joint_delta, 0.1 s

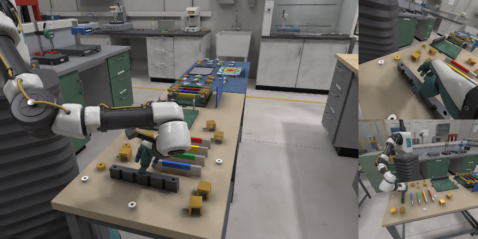R joints 11 51 70 94 -105 -74, 301 -445 913, -36 20 -91, 32 94 8, 45, tips 15 29 125, 21 94 125, 4 84 125, -12 76 121, -27 66 110. Torso joints 459. Base. Camera 110 -1060 1381, 43 80 -43, 88 -48 -1

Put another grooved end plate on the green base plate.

R503494491491500493500t500501500r501500500l500500500 B500500500
